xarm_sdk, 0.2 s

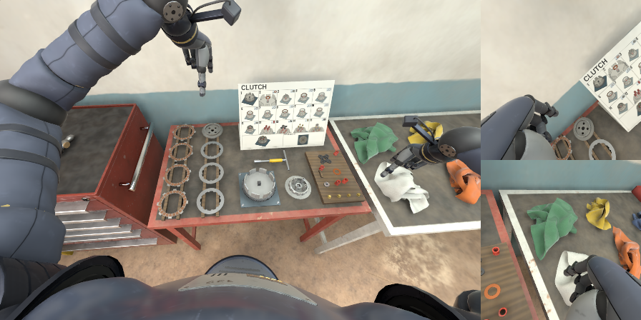R 490 -478 977, -4 24 -97, 71 -68 -20, 71, tips 15 -12 123, 15 105 124, 6 43 75, -10 40 66, -21 39 60. L 573 136 1215, 0 0 -100, -100 0 0, 71, tips 15 12 123, 15 -104 124, 6 -44 74, -10 -40 66, -21 -39 60. Base. Camera 122 5 1475, 58 5 -82, 8 -100 0
right.set_servo_cartesian([490.3, -478.1, 977.3, -168.6, -8.2, 44.6])
right.set_gripper_position(633)
right.move_thumb(15.1, -12.3, 123.0)
right.move_index(15.1, 105.2, 123.8)
right.move_middle(6.1, 43.2, 74.5)
right.move_ring(-10.2, 40.0, 66.0)
right.move_little(-21.4, 38.9, 60.1)
left.set_servo_cartesian([572.7, 136.0, 1214.6, 179.9, 0.0, -89.9])
left.set_gripper_position(632)
left.move_thumb(15.1, 12.3, 123.0)
left.move_index(15.4, -104.1, 124.3)
left.move_middle(6.1, -43.9, 74.5)
left.move_ring(-10.1, -39.8, 66.5)
left.move_little(-21.4, -38.8, 59.9)
base.move(0.0, 0.0, 0.0)

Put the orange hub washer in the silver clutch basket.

right.set_servo_cartesian([505.9, -448.5, 951.0, -169.8, -6.5, 45.8])
right.set_gripper_position(637)
right.move_thumb(14.9, -12.0, 123.1)
right.move_index(15.9, 105.7, 124.2)
right.move_middle(6.3, 43.7, 75.0)
right.move_ring(-10.4, 40.1, 65.9)
right.move_little(-21.1, 38.8, 59.9)
left.set_servo_cartesian([573.3, 136.2, 1215.0, 179.9, 0.0, -89.9])
left.move_thumb(15.1, 12.0, 123.1)
left.move_index(15.8, -105.7, 124.2)
left.move_middle(6.4, -43.7, 75.0)
left.move_ring(-10.2, -40.0, 66.3)
left.move_little(-21.1, -38.7, 59.8)
base.move(0.1, 0.0, 0.0)
